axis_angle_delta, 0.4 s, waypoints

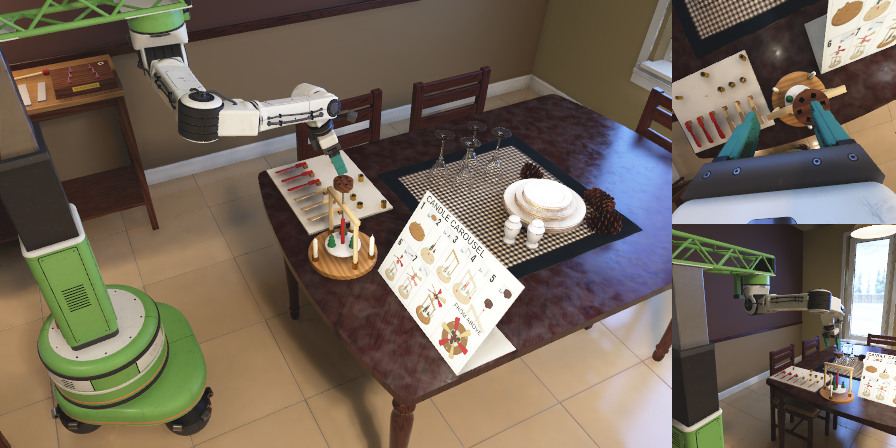R 693 -306 328, 34 -9 -94, -25 -97 0, 72. Base. Camera 30 -1498 1264, 37 67 -65, 88 -48 0

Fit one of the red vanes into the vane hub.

position: 1.8 14.6 -7.8; rotation: 0.04 0.11 0.99 2.3
base: 0.0 0.0 0.0
